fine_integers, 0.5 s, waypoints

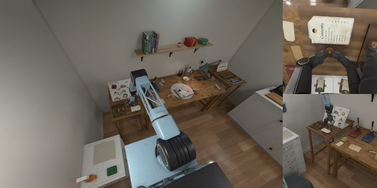R 811 36 923, 0 0 -100, 1 100 0, 9, tips 0 -18 176, 30 114 166, 0 14 179, -30 114 165. Base. Camera 15 180 2043, 63 -20 -75, -30 -95 0
81087,3646,92267,122,31414,-74,883,0,-1779,17592,3034,11354,16594,0,1434,17854,-3034,11442,16542,0,0,0

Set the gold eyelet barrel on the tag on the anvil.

81263,3732,91193,115,31390,-72,0,0,-1480,17502,3034,11347,16602,0,911,17633,-3034,11434,16549,14,0,1
